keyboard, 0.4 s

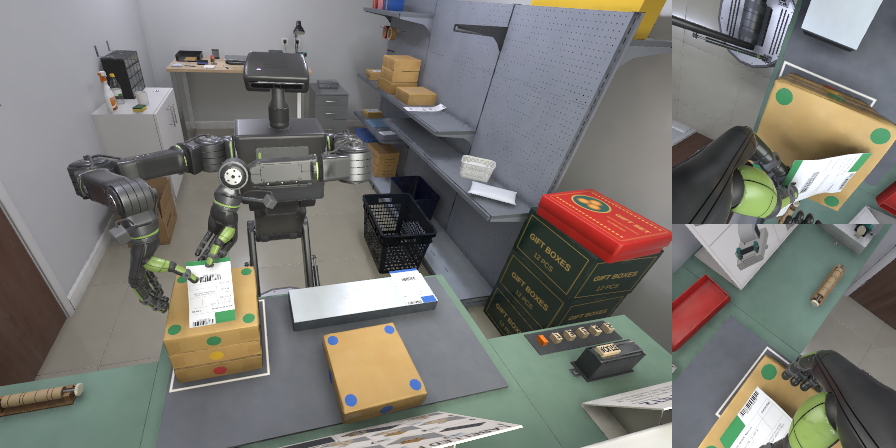R -312 556 509, 67 74 1, -71 64 -30, 80, tips 15 -1 125, 21 94 125, 4 94 125, -13 94 122, -27 96 107. L -265 550 603, -32 52 -79, 1 -83 -55, 0, tips 15 -37 125, 21 -50 125, 4 -53 124, -13 -48 121, -28 -49 109. Base. Camera 1612, 4 57 82, 100 -6 0

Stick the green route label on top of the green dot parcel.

R> d56 f10 w7 i4 j1 x1 L> a4 f36 w19 i9 j2
